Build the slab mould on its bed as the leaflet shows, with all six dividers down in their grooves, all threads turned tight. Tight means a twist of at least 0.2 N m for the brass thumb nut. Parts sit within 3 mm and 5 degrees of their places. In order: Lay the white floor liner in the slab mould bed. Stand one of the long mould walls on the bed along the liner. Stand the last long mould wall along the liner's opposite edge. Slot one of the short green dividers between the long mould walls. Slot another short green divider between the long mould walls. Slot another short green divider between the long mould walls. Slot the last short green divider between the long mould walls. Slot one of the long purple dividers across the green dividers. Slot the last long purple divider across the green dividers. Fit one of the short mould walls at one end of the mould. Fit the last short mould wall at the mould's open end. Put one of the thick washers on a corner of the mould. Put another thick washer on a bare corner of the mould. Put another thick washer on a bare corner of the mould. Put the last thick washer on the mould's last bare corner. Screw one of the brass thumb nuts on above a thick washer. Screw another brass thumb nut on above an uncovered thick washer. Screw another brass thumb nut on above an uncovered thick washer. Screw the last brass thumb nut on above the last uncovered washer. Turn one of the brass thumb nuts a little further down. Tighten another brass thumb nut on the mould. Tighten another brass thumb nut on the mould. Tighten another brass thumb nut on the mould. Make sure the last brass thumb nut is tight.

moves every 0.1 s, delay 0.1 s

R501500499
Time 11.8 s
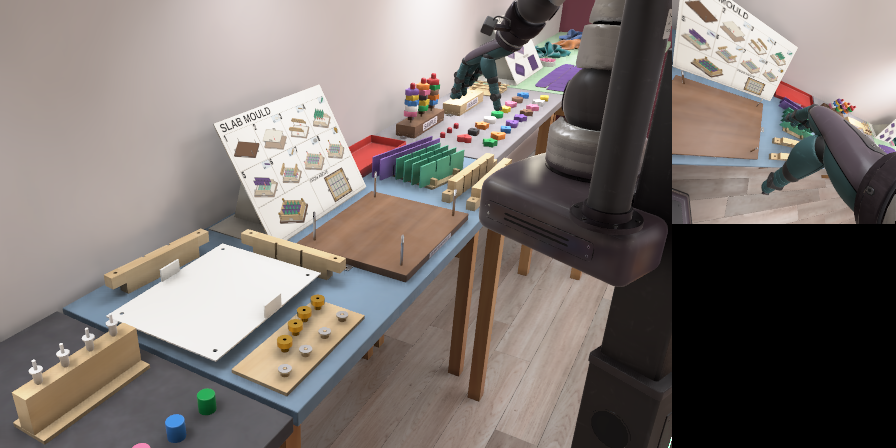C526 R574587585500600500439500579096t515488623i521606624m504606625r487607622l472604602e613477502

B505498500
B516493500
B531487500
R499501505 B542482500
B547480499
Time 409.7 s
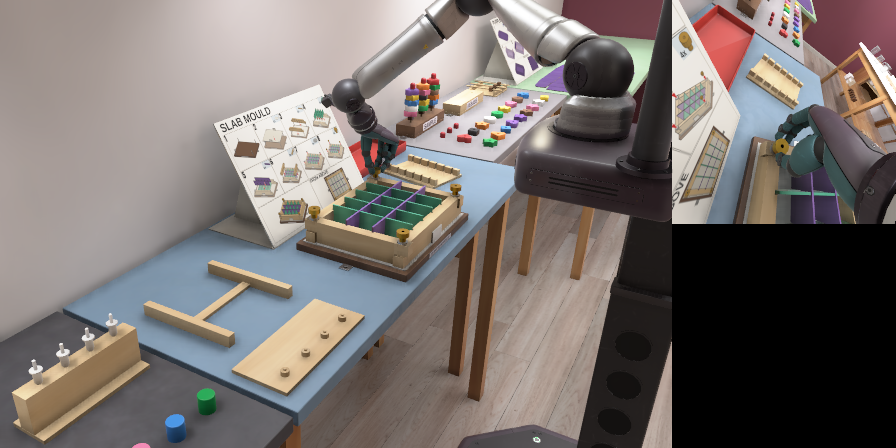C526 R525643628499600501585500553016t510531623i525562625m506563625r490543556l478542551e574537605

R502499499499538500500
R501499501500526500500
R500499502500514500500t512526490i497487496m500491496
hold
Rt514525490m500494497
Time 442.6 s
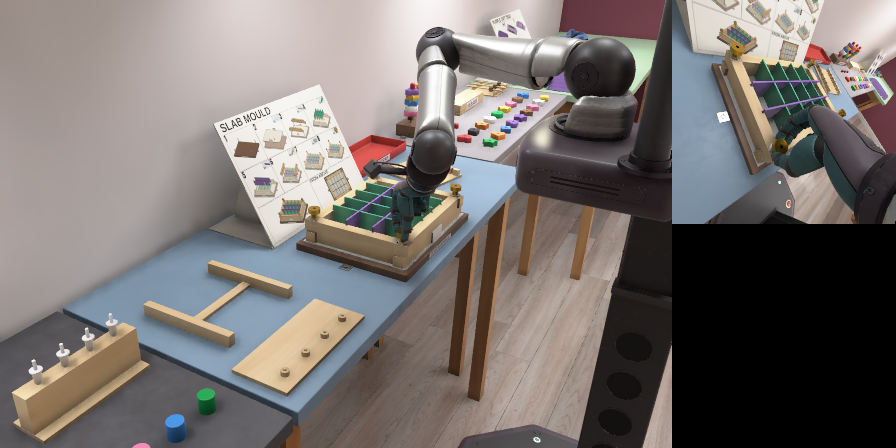C526 R535643540500600500486500599018t516529624i524562625m506562625r491540560l479539555e555563594

Rt501523492r499500497l500500498e495485495
Rt502525491i498489497m500487494l500501498e495486494
Rt502528489i498488496m500485493r500501498l500501498e496487496
R502501500500502500500t501523492i498490497m500488495e495487495
R502501500500512499500t502526490i498489496m499486494r500501499l500501499e491485490
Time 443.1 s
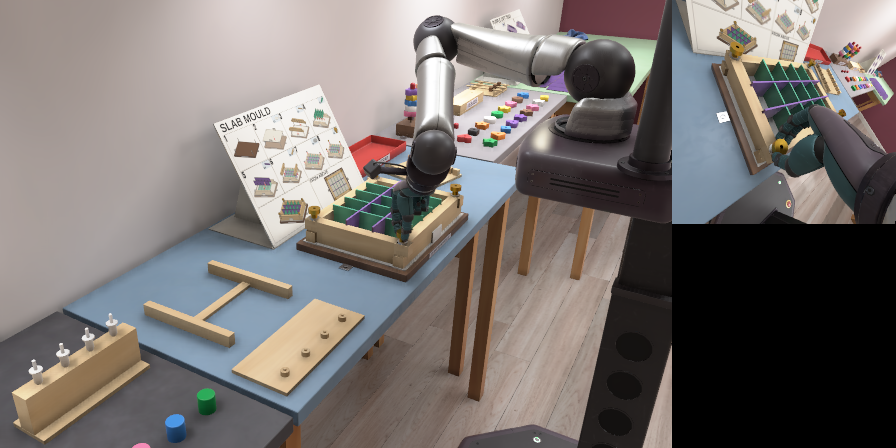C526 R535643540499600500488500599018t516529624i524562625m507562625r491541557l479541552e553557592

R502501500500523499500t501523492i498490497m499488495r499501499l500501499e488483485
R502501500500531500500t502527490i498489496m499486494e488479485
R502501500500532500500t504530488i498487495m499484492r500501499e490480486
R502500500500523500500t507532486i498486494m499482491r500502499e494485491
hold
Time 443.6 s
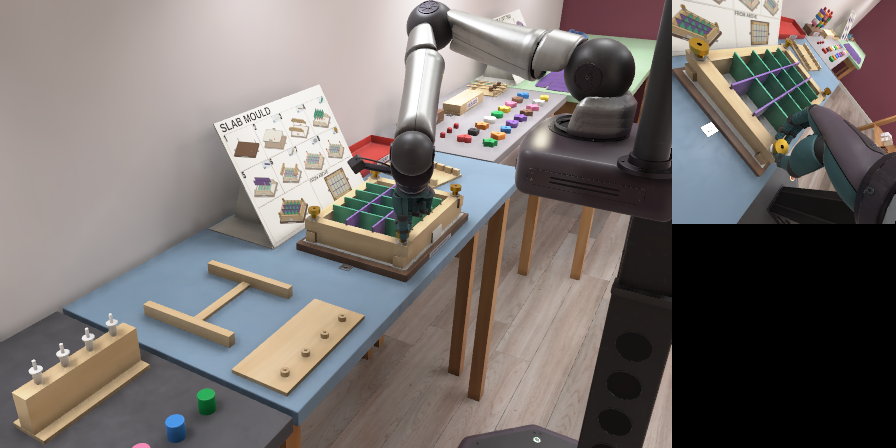C526 R534643540500600501524500597016t510531623i525560624m506563625r490542556l478541551e548549586

R503500500t511532487
hold
hold
R503500500499512500500t512532486i496487495
R503500500499522500500e501500502
R503500500499524500500e499496497
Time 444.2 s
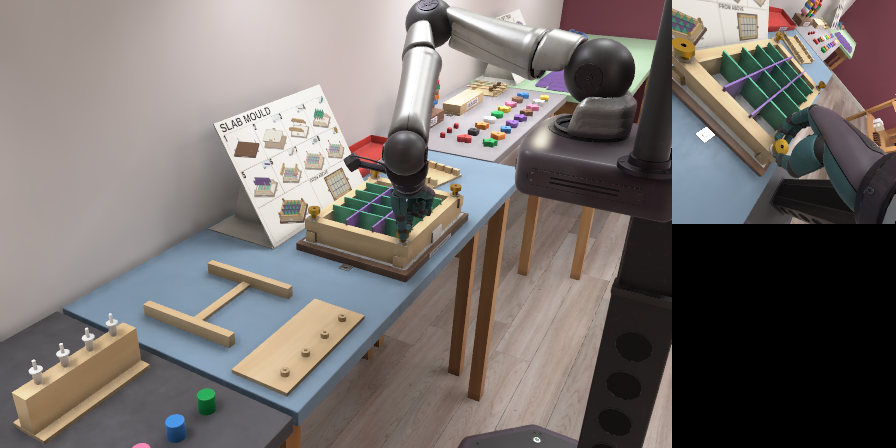C526 R534643540500600500534500594016t510531623i525560624m507562625r490543556l478541551e548549586

R503500500500517500500t514532486m498481491
R503500500500509500500e499495497
hold
Rt516532486
hold
